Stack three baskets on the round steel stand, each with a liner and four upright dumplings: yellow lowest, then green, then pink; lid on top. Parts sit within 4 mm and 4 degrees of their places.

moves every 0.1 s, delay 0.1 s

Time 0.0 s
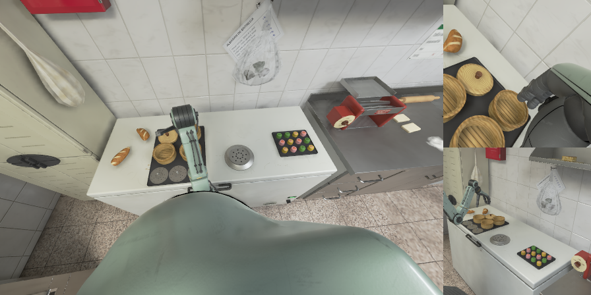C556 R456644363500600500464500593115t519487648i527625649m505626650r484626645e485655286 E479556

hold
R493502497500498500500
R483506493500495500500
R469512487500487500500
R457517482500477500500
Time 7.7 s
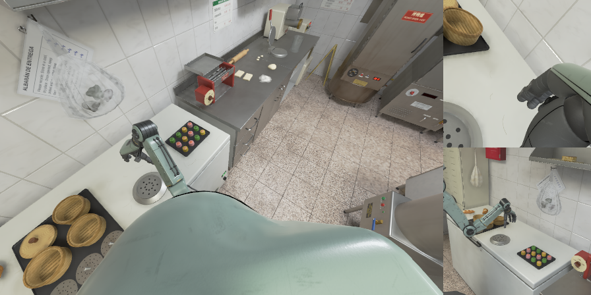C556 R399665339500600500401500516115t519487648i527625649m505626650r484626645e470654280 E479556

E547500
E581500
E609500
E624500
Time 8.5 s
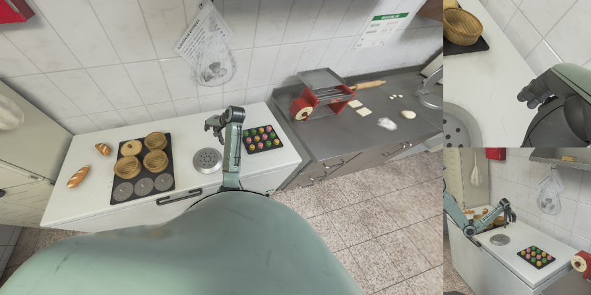C556 R499665380500600500437500578115t519487648i527625649m505626650r484626645e513654288 E521556

hold
hold
hold
hold
hold
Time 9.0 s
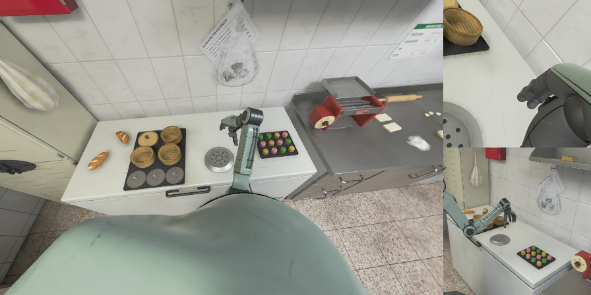C556 R513665380500600500445500583115t519487648i527625649m505626650r484626645e518654287 E526556

hold
R489502503
R475504507
R460506511500499500500
R449508515500498500500
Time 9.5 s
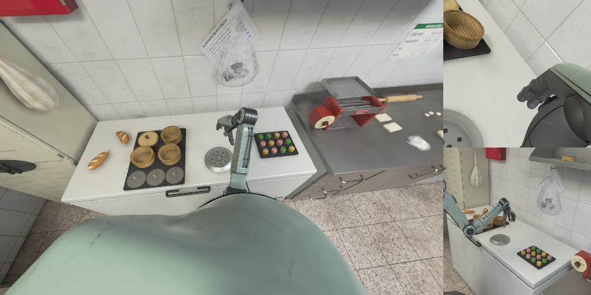C556 R505666382500600500445500583115t519487648i527625649m505626650r484626645e516654287 E526556

R444509517500497500500
R442509517501497500500
R441509517501497500500
R440509517501497501500
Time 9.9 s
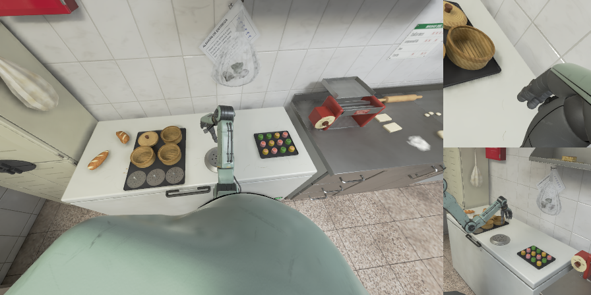C556 R477671390501600499441501580115t519487648i527625649m505626650r484626645e504652293 E526556

R440509517501497501500
R440509517501497501500
R441509517501497500500
R441509517501497500500
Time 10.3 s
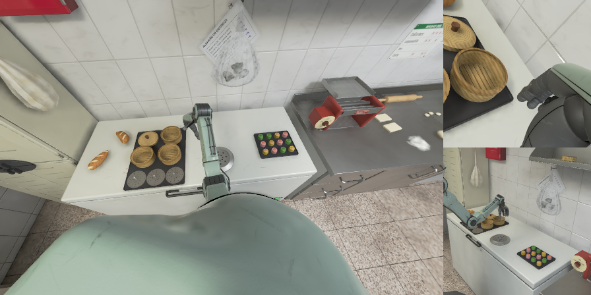C556 R451675398501600499437501578115t519487648i527625649m505626650r484626645e493646299 E526556

R441509518501498501500
R441509518501498501500
R445510516501498501500
R449510514501498501500
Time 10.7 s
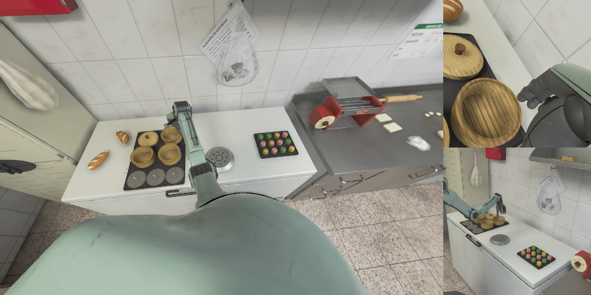C556 R426680406501600499434502575115t519487648i527625649m505626650r484626645e481636308 E526556

R463512511
R478514507
R491510503
R498503501
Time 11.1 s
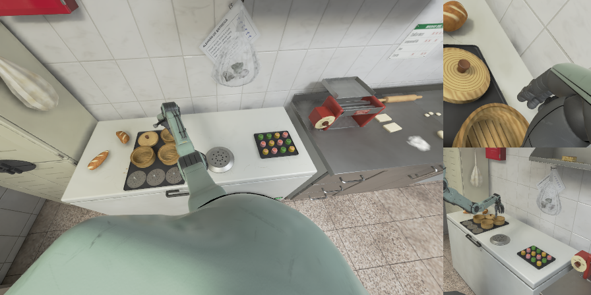C556 R414685409501600499433501575115t519487648i527625649m505626650r484626645e474629312 E526556

hold
hold
Rt500499500i500502500
Rt500492497i500509496m500505498r500502499
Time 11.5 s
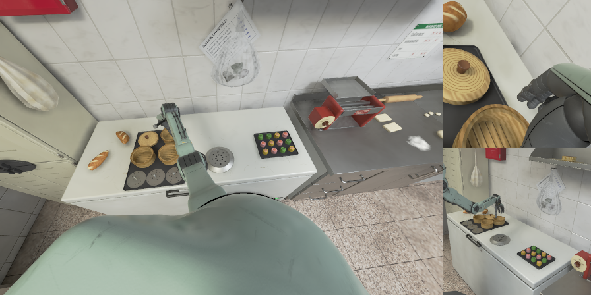C556 R414685409500600500434500575115t519487648i527625649m505626650r484626645e474629312 E526556

Rt500482491i500520488m500513492r500510494
Rt502474483i500526481m500522484r500517489
Rt501477482i500522481m500521483r500525482
Rt499487488m500513488r500517486
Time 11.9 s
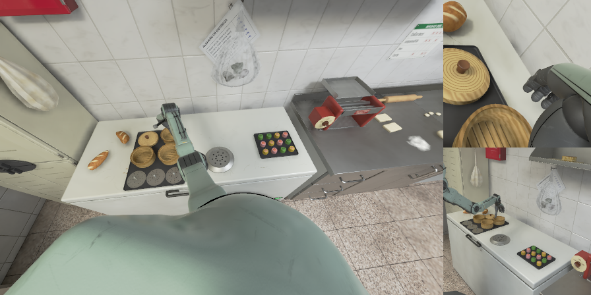C556 R414685409500600500434500575115t521467637i527647635m505643638r484639637e474629312 E526556

Rt499493493i500505494m500510491
Rt499498496r500506494
Rt500499498m500504497
Rr500503497
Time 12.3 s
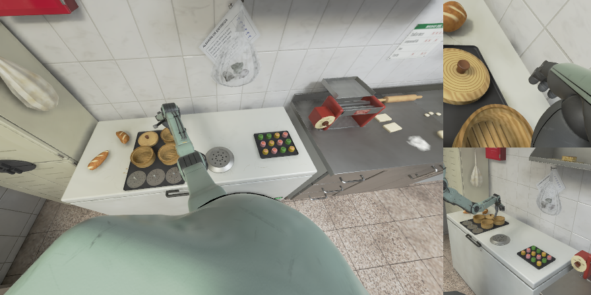C556 R414685409500600500434500575115t520457626i527655626m505656627r484655624e474629312 E526556

R500504500t500504503i500496504m500496504r500495505
R501512501t500507506i500493507m500492507r500490509
R501520501t500510510i500490510m500490510r500488511
R501526501t500510509i500495505r500495504
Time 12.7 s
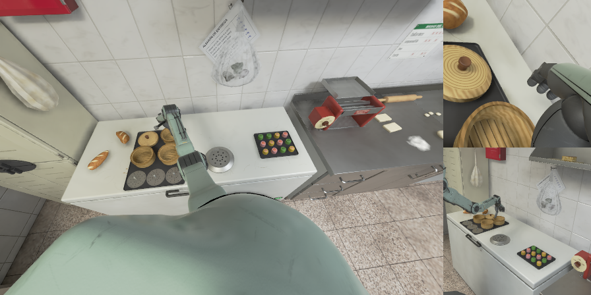C556 R414689409500600500434500575115t519461630i527650631m505650632r484649630e474629312 E526556

R500526501t500507505i500495502m500497501r500496503
R500520500t500498498i500497502m500498501
R500512500t500499500i500497503m500497503r500498502
Rt500501501i500498503
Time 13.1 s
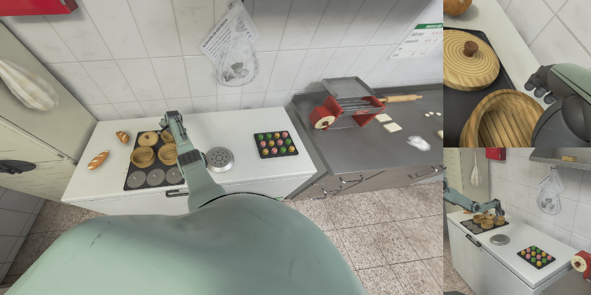C556 R414699409500600499434501575115t520466635i527644637m505645637r484643634e474627314 E526556

Rm500498502
Rt500502501
Rt500504502i500495502m500497501
Rt500499499i500497501m500498501r500498501
Rt500502501i500495504m500495504r500495504
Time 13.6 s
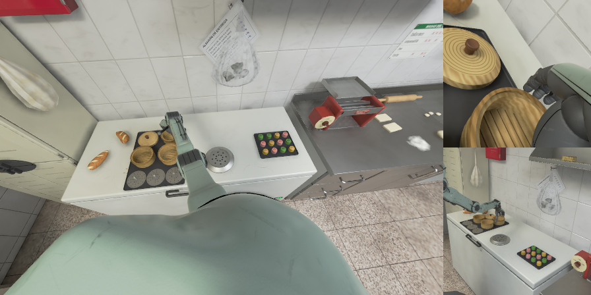C556 R414699410500600500434500575115t520471638i527640640m505641640r484643635e474627314 E526556

Rt500505503i500494505m500493505r500491506
Rt500509506i500490507m500490507r500489507
Rt500511507i500489507m500489507r500489507
Rt500509505i500493504m500488505r500489505
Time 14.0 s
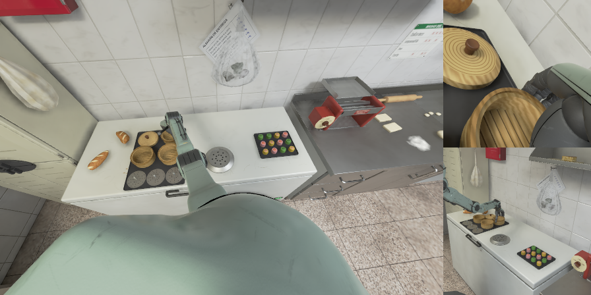C556 R414699410500600500434500575115t519476642i527633645m505633646r484633642e474627314 E526556

Rt500499498i500496502m500499500r500494503
Rt500505500i500492502m500500498
Rt500512503i500488504m500499499
Rt500515504i500489503m500496500
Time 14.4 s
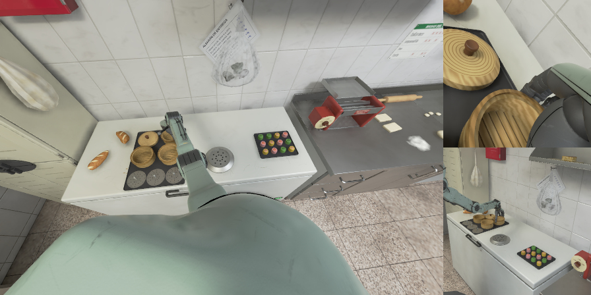C556 R414699410500600500434500575115t519478642i527631646m505630647r484625646e474627313 E526556

Rt500513504i499489504m500495501
Ri499486504m500493501r500498500
R500497500t498509502
R500491500r500497501
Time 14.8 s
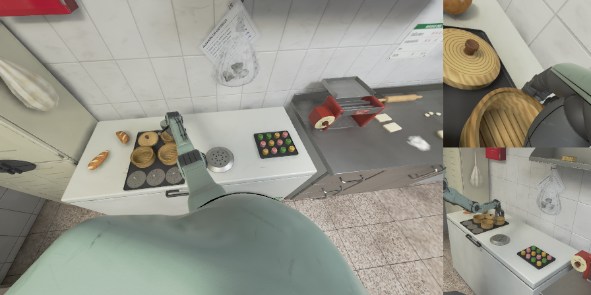C556 R414699410500600500434500575115t521481644i527633646m505631647r484625646e474627313 E526556

R501478500
R504463500500499500500
R513457497
R524460494500499500500t496509501m501492501
